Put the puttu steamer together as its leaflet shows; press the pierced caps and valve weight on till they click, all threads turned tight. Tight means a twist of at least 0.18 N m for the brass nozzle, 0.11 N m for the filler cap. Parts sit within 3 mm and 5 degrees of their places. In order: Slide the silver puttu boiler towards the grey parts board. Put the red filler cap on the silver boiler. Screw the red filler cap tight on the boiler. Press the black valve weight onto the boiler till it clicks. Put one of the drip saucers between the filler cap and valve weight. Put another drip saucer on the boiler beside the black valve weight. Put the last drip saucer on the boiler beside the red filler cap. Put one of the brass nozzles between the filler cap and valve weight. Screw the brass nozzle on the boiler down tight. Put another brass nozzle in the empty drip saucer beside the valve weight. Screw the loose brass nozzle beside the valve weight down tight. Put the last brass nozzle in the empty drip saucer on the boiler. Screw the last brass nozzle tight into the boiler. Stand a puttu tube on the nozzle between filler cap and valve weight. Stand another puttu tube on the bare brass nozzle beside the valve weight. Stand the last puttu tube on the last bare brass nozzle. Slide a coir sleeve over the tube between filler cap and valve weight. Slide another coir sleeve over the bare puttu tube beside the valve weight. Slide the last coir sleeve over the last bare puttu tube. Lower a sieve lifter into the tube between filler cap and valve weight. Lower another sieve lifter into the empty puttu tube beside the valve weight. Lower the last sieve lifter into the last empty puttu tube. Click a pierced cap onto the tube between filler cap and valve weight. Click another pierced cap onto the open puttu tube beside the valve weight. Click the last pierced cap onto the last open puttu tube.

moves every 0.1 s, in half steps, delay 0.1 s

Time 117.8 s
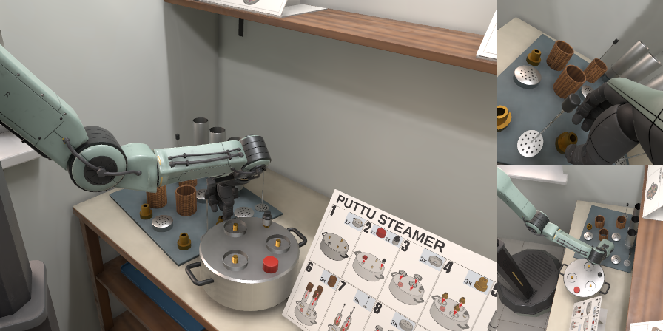C530 R488672489500600500454500589034t519530648i531583650m508583650r487548580e434597423

R500516500
hold
R498500499
hold
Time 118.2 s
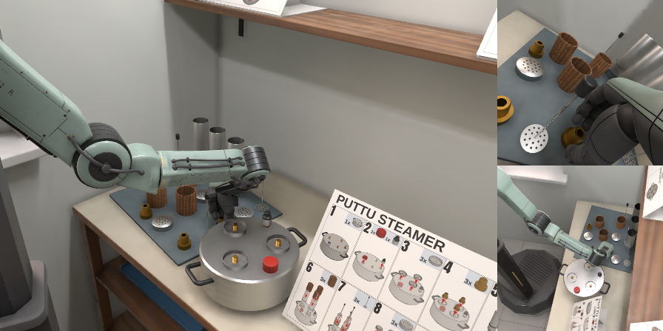C530 R488678489500600500454500589034t519530648i531583650m508583650r487548580e435596423

Rt500501500i500498500m500498500
R500500500500498500500t500505500i500495500m500494500
Rt500508500i500492500m500491500
Rt500511500i500493500m500495500
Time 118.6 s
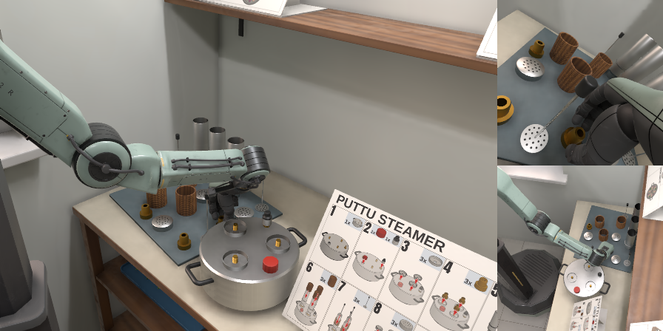C530 R488678489500600500454500589031t519531649i531581650m508581650r487548580e435596423

Rt500504500i500495500m500494500
Rt500499500i500499500m500499500
Rt501511496i499494498m500493497r500500498
Rt503526490i498487495m499488494r500500496
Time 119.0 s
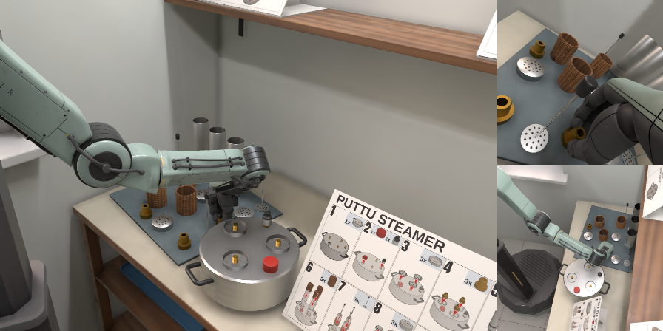C530 R488678489500600500454500589019t519537649i531574650m508574650r487548580e435596423

R500498500t503527490i498487495m499487494
R500484500t502523492r500500496
R500466500500502500500r500500497
R502442497i498488496r500500497
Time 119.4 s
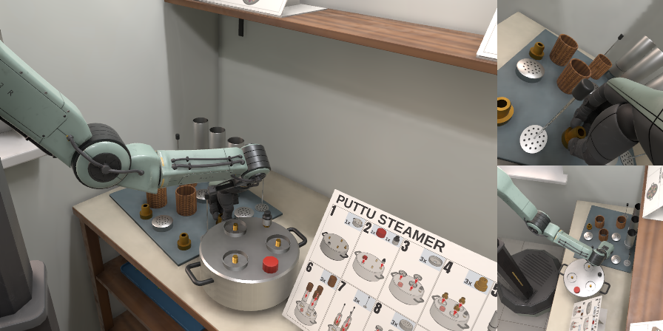C530 R488676489500600500454500589014t519540648i531573649m507572649r487548575e435596423

R504420493t503525491i498487496r500501497
R511404485t503528489i497486495m500486494r500501497
R522394473499502502500t504531487i497484494m500485493r500501497
R536400456t504533486i497483493m499484492r500501497
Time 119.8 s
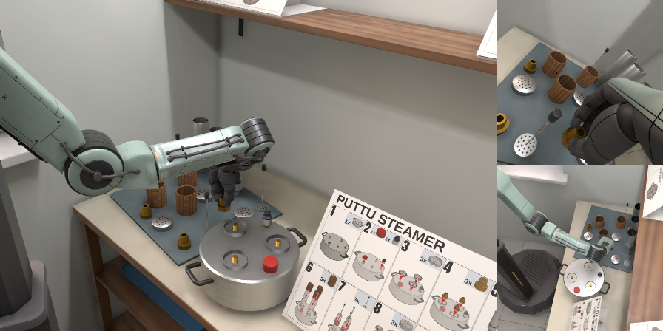C530 R490657486501600501455500589014t519540648i531573650m508572649r487549571e432599421

R548414440499502502500r500501497
R562438425r500501498
R568462412499502502500
R574482406
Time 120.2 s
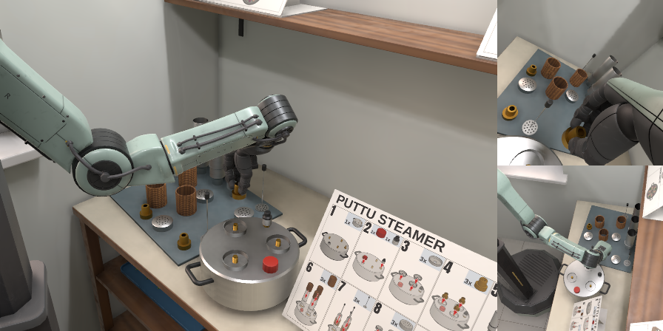C530 R501641472500600501456500590013t519541648i531573649m507572649r487551568e438596417

R575494405498502499500
R574500406498502499500
R568508412
R548528436
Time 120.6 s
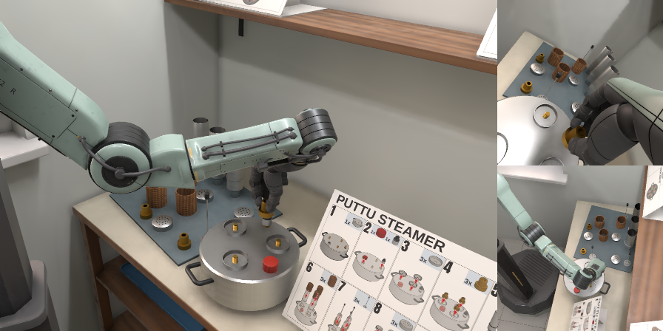C530 R518640451500600501457499590013t519541648i531573649m507572649r487551568e450589409

R525544464
R511532485498502499500
R504510498
hold
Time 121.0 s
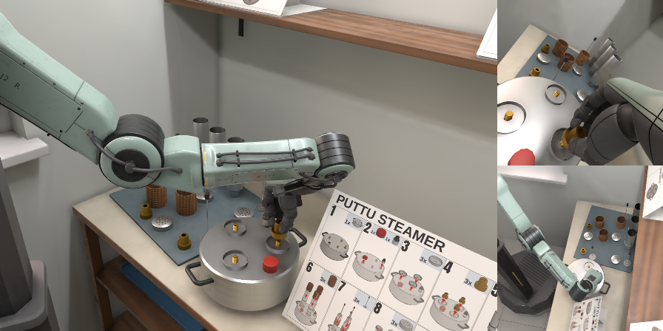C530 R523647444499600500458500591013t519541648i531573649m507572649r487551568e456584405

hold
R499510497502500501500
R499522497503500502500
R501520498
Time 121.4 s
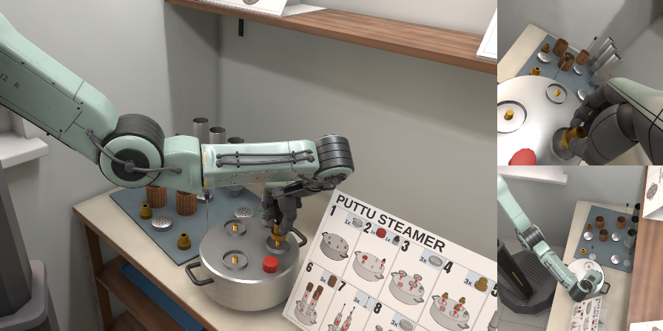C530 R523649444499600501458499591013t519541648i531573649m507572649r487551568e456584405

R500516500
R500514500
R497512501500504500500
R498506499500524500500
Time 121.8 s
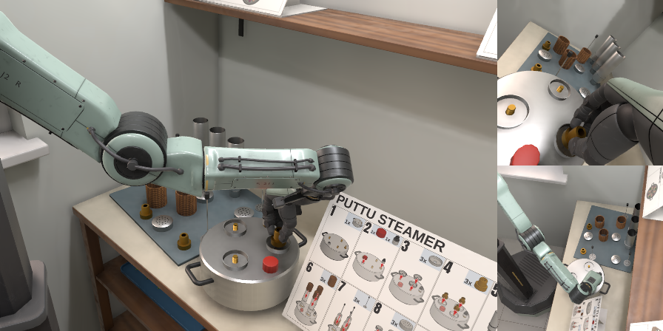C530 R523653444499600501459498591013t519541648i531573649m507572649r487551568e457583405

R498502499500544500500
R497502501500554500500
R497502501501560498500
R497502501501568498500
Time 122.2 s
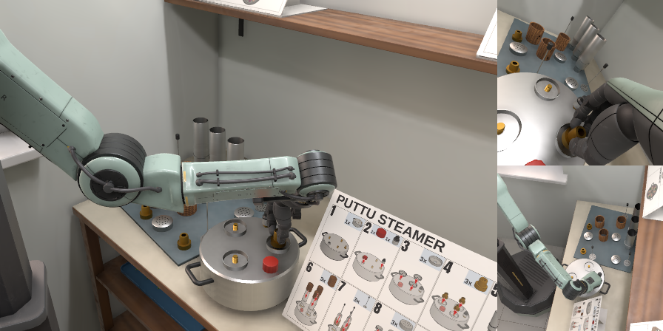C530 R523654444499600502491498600012t518541647i531572649m506572649r487551568e448591402

R497502501500574500500
R497502501500574500500
R497502501500572500500
R496502502500570500500
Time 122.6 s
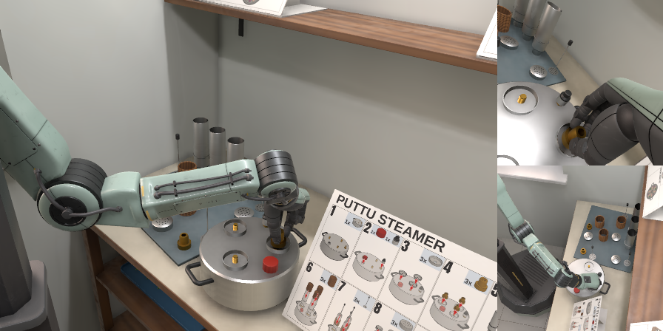C530 R523654444500600502544498590012t518541647i531572649m506572649r487551568e431603401

R496500502501566498500
R496500502499562497500
R498500503498560499500
R499500502500558500500
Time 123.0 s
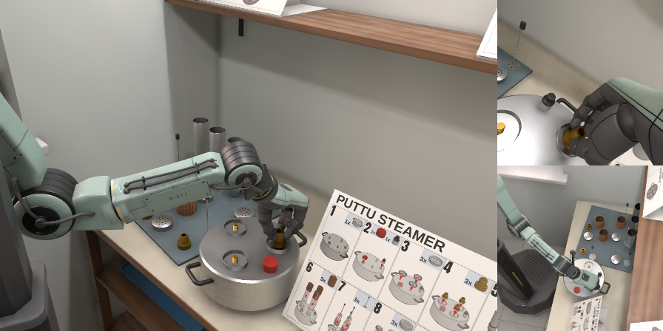C530 R522654444501600502582498558012t517541647i531572649m506572649r487551568e418609402

R499500502500558500500
R499500502500558500500
R498500503500558500500
R498500503498558499500t506531487i496482493m501485493r500501499
